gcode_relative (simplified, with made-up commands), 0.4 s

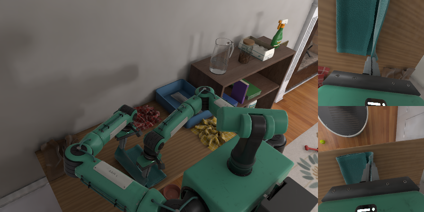R 414 112 100, 0 22 -98, -4 97 22, 4. L 623 107 101, -1 22 -98, -3 98 22, 2. Base. Camera -157 535 1158, 57 -49 -66, -62 -78 4

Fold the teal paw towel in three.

T1 G91 G1 X0.5 Y-31.7 Z-6.4 A6.6 B0.3 C0.0 S5.5
T2 G91 G1 X0.4 Y-33.6 Z-6.6 A6.0 B0.0 C0.1 S0.0
